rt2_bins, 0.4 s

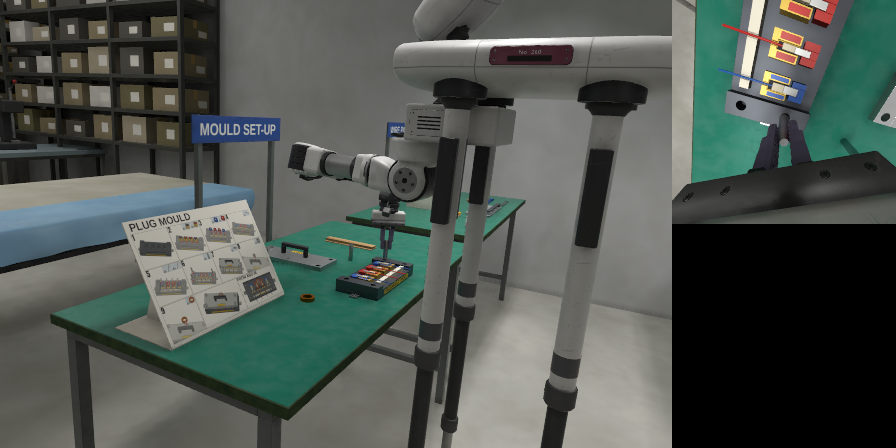R 458 -386 93, -1 1 -100, 86 51 0, 15. Base. Camera -156 1115 523, 47 -86 -22, -87 -49 6

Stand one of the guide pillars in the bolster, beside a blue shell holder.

0 129 128 120 126 127 128 255 128 128 128
